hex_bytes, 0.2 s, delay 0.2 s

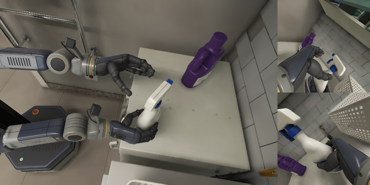R 80 532 215, 72 26 64, 67 1 -75, 50, tips 15 13 124, 21 77 125, 4 78 125, -13 79 121, -28 79 109. L 36 390 275, 74 16 -65, -67 11 -74, 82, tips 15 2 124, 21 -95 125, 4 -95 125, -12 -96 122, -28 -97 106. Camera 697, 7 85 52, 100 -9 0

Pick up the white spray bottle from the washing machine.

8007FF801800800800A2D8008008008008008008008008008008008008008008008007FF7FF80080080025C800800800800800800800800800800800800800800800
